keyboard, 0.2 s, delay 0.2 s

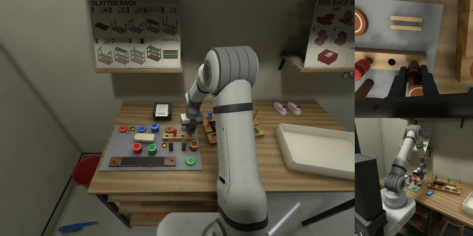R 74 652 569, 0 100 0, 99 0 17, 22. Base. Head 0 44. Camera 733, 0 69 72, 100 0 0

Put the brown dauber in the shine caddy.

> d3 r26 w1 x10
